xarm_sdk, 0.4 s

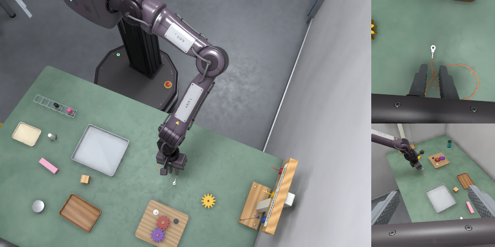R 370 -5 1358, 23 79 -56, 97 -25 5, 110. L 408 568 820, 26 25 -93, 27 -95 -18, 18. Base. Camera 571 726 2272, -24 -15 -96, -54 84 0
right.set_servo_cartesian([370.2, -4.6, 1358.1, 174.9, -55.6, 79.8])
right.set_gripper_position(850)
left.set_servo_cartesian([408.4, 568.0, 819.9, -169.0, -18.3, 12.4])
left.set_gripper_position(140)
base.move(0.0, 0.0, 0.0)

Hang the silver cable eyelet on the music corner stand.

right.set_servo_cartesian([369.4, -5.2, 1358.5, 174.9, -55.6, 79.9])
left.set_servo_cartesian([408.8, 569.5, 811.7, -168.6, -18.1, 12.8])
base.move(0.0, 0.2, 0.0)
